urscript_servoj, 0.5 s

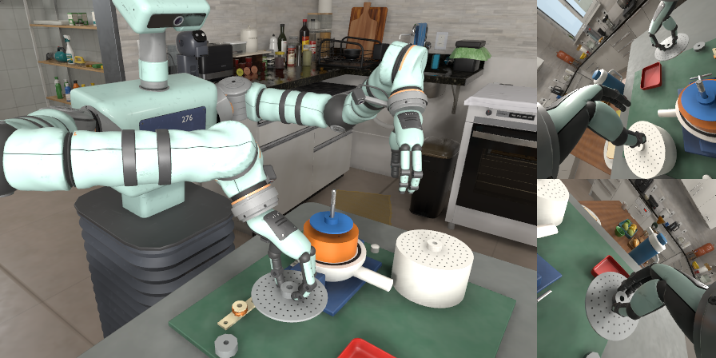R joints 97 64 -80 101 -135 80 -137, 584 -175 136, 0 0 -100, 100 0 0, 18, tips 13 22 105, 20 52 106, 5 53 105. L joints 86 37 -33 70 106 -103 26, 622 84 225, 1 0 -100, -65 76 0, 51, tips 13 -7 105, 20 -71 105, 6 -71 105. Torso joints 237. Base. Camera 848 -534 491, -59 70 -40, 76 65 0
servoj([1.6977, 1.1121, -1.3914, 1.7704, -2.3539, 1.3954, -2.3913]) # right
rq_move(197) # right
set_thumb([0.013, 0.022, 0.105]) # right
set_index([0.020, 0.052, 0.106]) # right
set_middle([0.005, 0.053, 0.105]) # right
servoj([1.5075, 0.6387, -0.5787, 1.2194, 1.8486, -1.7909, 0.4540]) # left
rq_move(92) # left
set_thumb([0.013, -0.007, 0.105]) # left
set_index([0.020, -0.071, 0.105]) # left
set_middle([0.006, -0.071, 0.105]) # left
set_torso([0.237])
set_base([0.000, 0.000, 0.0000])

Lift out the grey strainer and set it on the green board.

servoj([1.5009, 1.0444, -1.4151, 1.7625, -2.5333, 1.2760, -2.2471]) # right
rq_move(244) # right
set_thumb([0.015, 0.032, 0.102]) # right
set_index([0.019, 0.047, 0.104]) # right
set_middle([0.005, 0.048, 0.103]) # right
servoj([1.4736, 0.6839, -0.6510, 1.5755, 1.8705, -1.8016, 0.7773]) # left
rq_move(91) # left
set_torso([0.239])
set_base([0.000, 0.000, -0.0001])
